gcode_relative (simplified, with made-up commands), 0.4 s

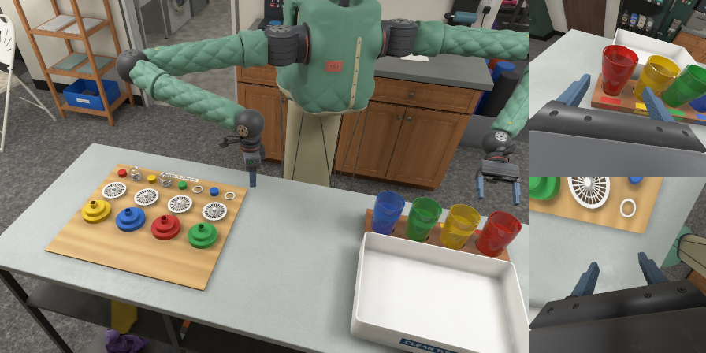R 518 -425 140, 0 0 -100, -100 1 0, 69. L 766 317 153, 85 -39 -34, -42 -91 0, 92. Base. Camera 1441 -554 987, -73 14 -67, 18 98 1

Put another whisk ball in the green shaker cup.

T1 G91 G1 X-42.5 Y-86.1 Z-12.0
T2 G91 G1 X-0.1 Y-0.3 Z0.2
